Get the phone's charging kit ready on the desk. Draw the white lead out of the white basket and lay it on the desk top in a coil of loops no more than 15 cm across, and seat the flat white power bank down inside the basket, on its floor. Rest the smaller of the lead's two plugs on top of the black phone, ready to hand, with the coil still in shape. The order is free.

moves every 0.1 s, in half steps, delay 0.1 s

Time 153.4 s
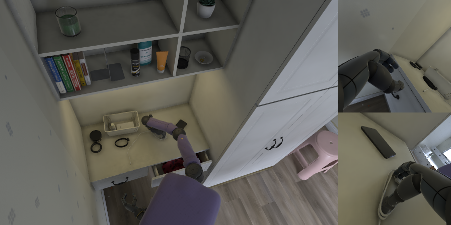C556 R513918475503600499593497464083t519486601i526592606m507592606e547855441 L466903354489521597599500511036t517485606i526434607m507434607e482909242

Rm500487502
hold
Ri500513496
Rt498508504i500500499m500490501
R502498499503496505500t497509505i500496500m500494500
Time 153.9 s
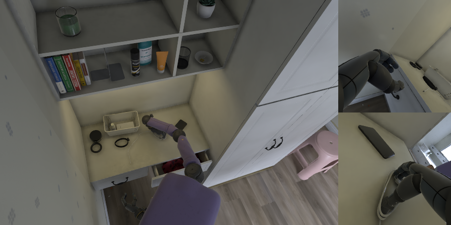C556 R514918475503600499593497462083t520486600i526591607m507591607e547856441 L466903354489521597599500511036t517485606i526434607m507434607e482909242

R502496499503494505500t497509505i500496500
R502492500503492505500i500499500m500499500
R502488500501490502500t499515504i500492501m500496501
R502482499501488502500t500523503i500486501m500493501
R502474499501488504500t501521502i500486501m500493501
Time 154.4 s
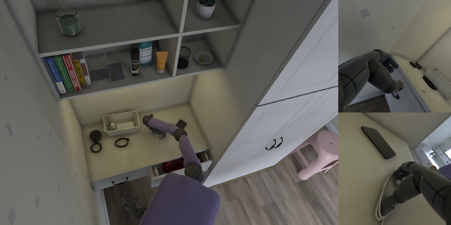C556 R514916475501600500595499467071t517498607i526585607m507585607e551855442 L466903354489521597599500511036t517485606i526434607m507434607e482909242

R500466498501490502500i500490500e511480505
R500466498502492500500t500485498i500506499m500506499e505474505
R500478498t499481498
hold
hold
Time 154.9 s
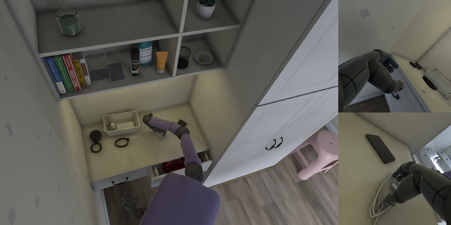C556 R514910476499600501597501474068t517500607i526583607m507583607e553850443 L466903354489521597599500511036t517485606i526434607m507434607e482909242

hold
hold
hold
hold
hold
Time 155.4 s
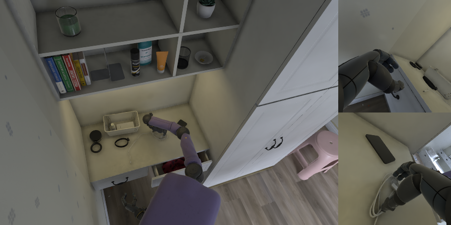C556 R514910476499600501597501474073t516496606i526585607m507585607e553851443 L466903354489521597599500511036t517485606i526434607m507434607e482909242

hold
hold
hold
R500492498499478498500t500502500i500497500m500497500
R500488498499454494500t500510500i500488500m500488500
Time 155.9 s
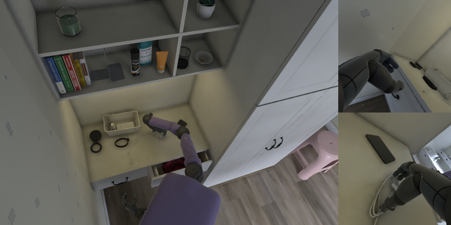C556 R514910476499600501597501475073t516496606i526585607m507585607e553850443 L466903354489521597599500511036t517485606i526434607m507434607e482909242

R499484498501430494500
R496482499500412498500t500509499i500488500m500488500
R494486499500404498500t500508499i500488500m500488500e546478507
R492490500500404498500t500509500i500488500m500488500e546478505
R492494500500404498500t500511500i500488500m500488500e553482503
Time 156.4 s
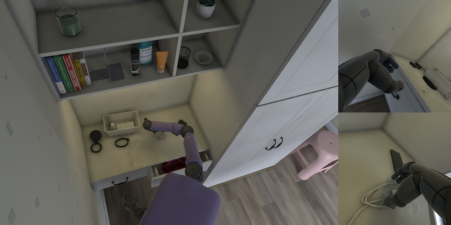C556 R513908476502600501588498547043t517509606i526568607m507568607e564846445 L466903354489521597599500511036t517485606i526434607m507434607e482909242

R494496499500404500500t500511500i500494500m500494500e564484499
R497498497500404500500t500510500i500494500m500494500
R499496498500404500500t500500499i500497499m500498499
R502496499502404499500t501507498i500491497m500494498
R507496498502404499500t500504500i500498500m500498500
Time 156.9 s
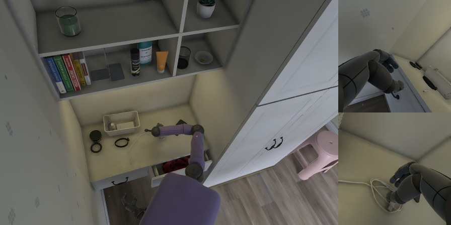C556 R511907476500600501519499598022t517520605i526557606m507557606e583841443 L466903354489521597599500511036t517485606i526434607m507434607e482909242

R511498497500404500500t500503501
R514498495500406500500t500502501
R514498495500418500500t500506499i500496499m500498500
R511500497502430500500t500501500i500501500m500501500
R509502496500436500500i500501500m500501500
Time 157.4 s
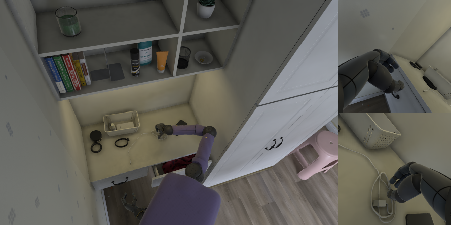C556 R514908476499600501441499581012t517526605i526554606m507554606e598836438 L466903354489521597599500511036t517485606i526434607m507434607e482909242

R509502498500444500500
R507500498502452500500t500499500
R505500497502454500500
R505500497502456499500
R505502497500456498500
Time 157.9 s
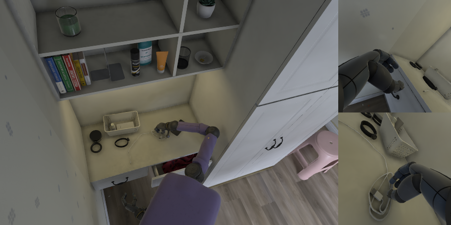C556 R516909476498600500410498544015t517525606i526556606m507556606e600835437 L466903354489521597599500511036t517485606i526434607m507434607e482909242

R503502497500456500500
R502500499502464500500
R501498496502480500500
hold
hold
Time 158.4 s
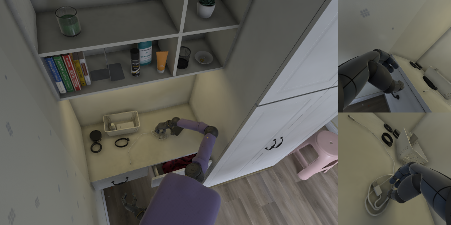C556 R516910476498600500401498517015t517525605i526556606m507556606e598836438 L466903354489521597599500511036t517485606i526434607m507434607e482909242

hold
R502504499500492500500
R505510497500486498500
R505516497500484498500
R505518497500484500500
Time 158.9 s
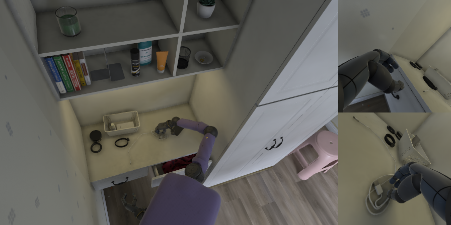C556 R517912475499600500401499510015t517525605i526556606m507556606e596837439 L466903354489521597599500511036t517485606i526434607m507434607e482909242

R502518499500490500500
R500514498
R500510498
R500506498
hold
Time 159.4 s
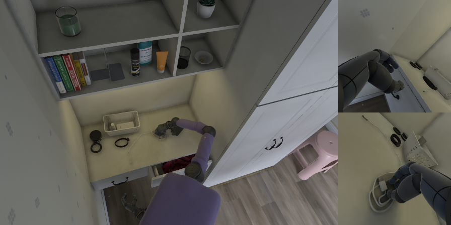C556 R517916476499600500400499505015t517525605i526556606m507556606e594838440 L466903354489521597599500511036t517485606i526434607m507434607e482909242

hold
hold
R499498498500502500500t500486500i500512500m500512500
R497498497502504500500t500471499i500523500m500524500
R497498497502506500500t501460496i500530500m500527501
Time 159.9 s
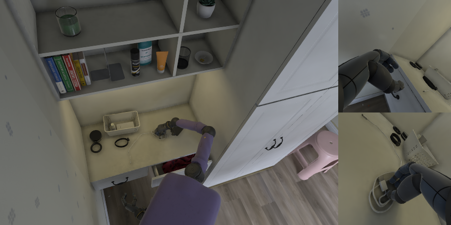C556 R517917476498600500400498506035t517515606i526566607m507566607e594838440 L466903354489521597599500511036t517485606i526434607m507434607e482909242

R499500498500508500500t501464494m500522500
R496498499500510502500t501474491i500514499m500513499
R494496499500510502500i500509499m500507499
R497498497500508500500t501492496i500507499m500505499
R497496497500508500500t501498499
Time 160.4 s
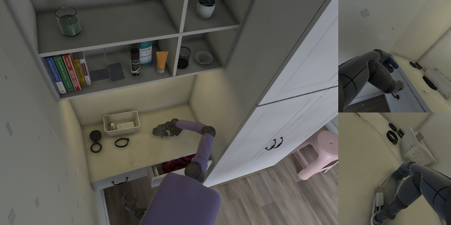C556 R516917476498600500401498514083t518479599i526588607m507588607e594838440 L466903354489521597599500511036t517485606i526434607m507434607e482909242

R497496497500510500500t499509505i500499500m500499500
R496496499500510500500t499516507i500494501m500496501
R497498497500510500500t499519507i500490501m500494501
R497498497500512500500t499516505
R497498497502514500500i500494500m500497500
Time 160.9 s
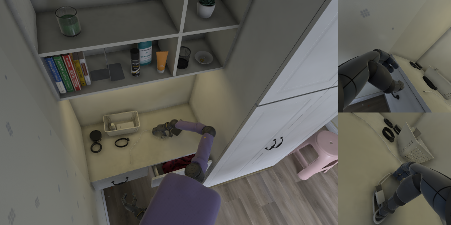C556 R515917476499600500403499524076t516490605i526582607m507582607e595838440 L466903354489521597599500511036t517485606i526434607m507434607e482909242

R497500497501516502500t501502501i500506499m500506499
R497500497500516502500
R497500497500518502500
R497500495500522502500t504501501
R498500493500528502500t505502501
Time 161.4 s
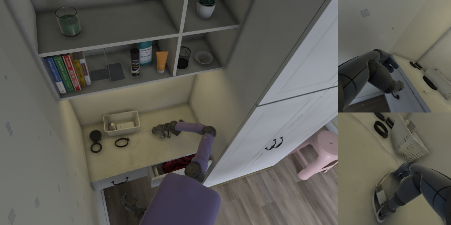C556 R514917476499600501408499539082t514491604i526588607m507588607e595838439 L466903354489521597599500511036t517485606i526434607m507434607e482909242

R497500495500534502500t506503501
R497500495500538502500
R499500496500544500500t506503501
R499500496500552502500t506503501
R497500495500560502500
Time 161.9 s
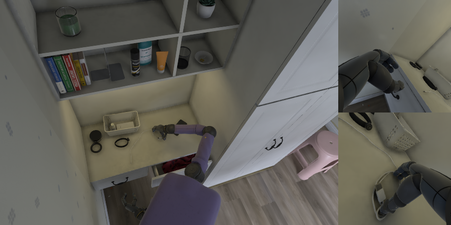C556 R514917476499600501429499570080t516492605i526588606m507588606e595838439 L466903354489521597599500511036t517485606i526434607m507434607e482909242

R499500498500570502500
R499500498501576502500
R499500496501580502500e453514517
R501500496500582500500
R501500496500586500500
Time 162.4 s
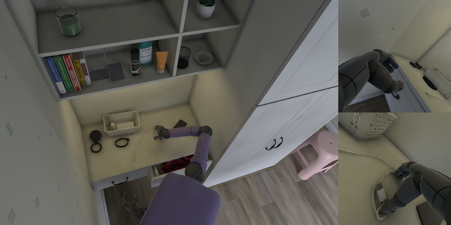C556 R514917476500600501488499599080t517493605i526588606m507588606e586841442 L466903354489521597599500511036t517485606i526434607m507434607e482909242

R505500495500584500500
R507500496500582500500t504501500
R507500496500582500500
R507500496500582500500t502501500
R509500496500582500500t501500500
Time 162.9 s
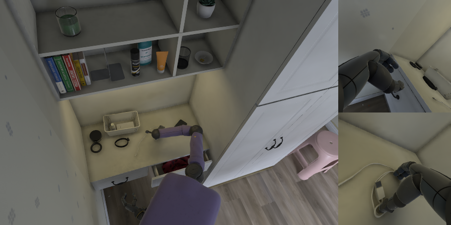C556 R515917476500600501559499581080t520493605i526589606m507589606e571846445 L466903354489521597599500511036t517485606i526434607m507434607e482909242

R509500496500580500500
R509500496498576500500t500500499
R510500494498570500500t500501499
R510500494498564500500t499503500
R508500494498556500500t499501501
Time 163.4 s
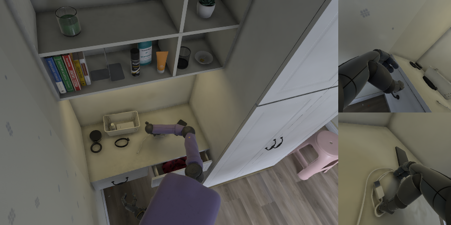C556 R517917476502600501596498527079t519494604i526589606m507589606e561850444 L466903354489521597599500511036t517485606i526434607m507434607e482909242

R508500492498546501500t499499501e478504499
R510500492498534501500t498499501
R508500494500522502500t499499500
hold
hold
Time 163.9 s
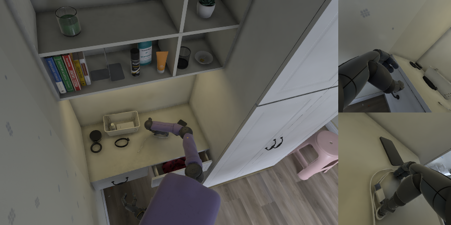C556 R518917475501600500600499501081t516492605i526589606m507589606e558850444 L466903354489521597599500511036t517485606i526434607m507434607e482909242

Rt501500500
R503500497498500500500
hold
Rt502501500
Rm500500501
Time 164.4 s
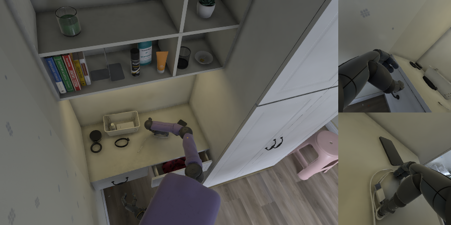C556 R518917475502600500600498501081t516491605i526588606m507588606e558851444 L466903354489521597599500511036t517485606i526434607m507434607e482909242

hold
Rt501502500
Rt501502500
Rt501502500
hold
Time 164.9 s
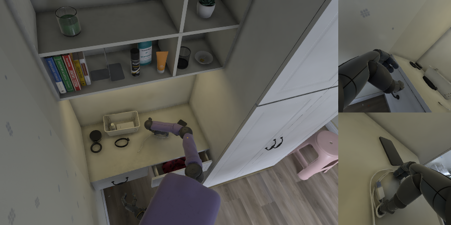C556 R518917475502600500600498501079t518494605i526588607m507588607e558851444 L466903354489521597599500511036t517485606i526434607m507434607e482909242

Rt499499501
hold
hold
Rt499499500
Rt500505501i500496500m500496500
Rt500505500
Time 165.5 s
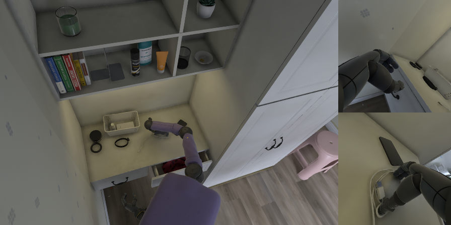C556 R519917475502600500600498501080t517493605i526588607m507588607e558851444 L466903354489521597599500511036t517485606i526434607m507434607e482909242

hold
R501498496498498500500t500504500i500495500m500495500
R499492496498496501500t500504500
R499484496499494504500i500495500m500495500
R502476499501496504500i500499500m500499500
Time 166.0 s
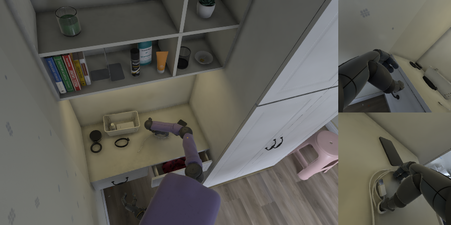C556 R519916475502600499600498503068t517499606i526583607m507583607e559850444 L466903354489521597599500511036t517485606i526434607m507434607e482909242

R502468499t500512500i500492500m500496500
R501462496t500502500i500498500m500499500
R501462496t500498500m500498500
R501466496
hold
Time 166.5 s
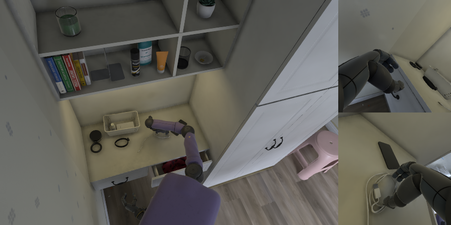C556 R519908475500600500600500504061t517503606i526579607m507579607e561847445 L466903354489521597599500511036t517485606i526434607m507434607e482909242

R500492498
hold
hold
R489492487500478502500t500507500i500492500m500492500
R474488473501454502500t500511500i500488500m500488500
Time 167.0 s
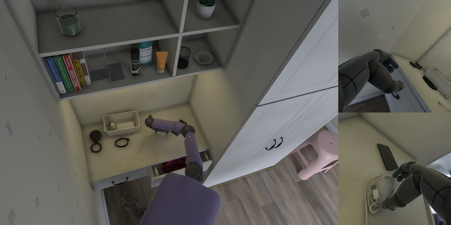C556 R518907475500600499600500506063t517501606i526579607m507579607e562847445 L466903354489521597599500511036t517485606i526434607m507434607e482909242

R458486461502432500500i500488500m500488500
R449484455500418500500t500510500i500488500m500488500e502488500
R444484449500410500500t500509500i500488500m500488500e504488501
R444486449500408500500t500509500i500495500m500495500e504490501
R444492449500408500500t500506500i500498500m500498500
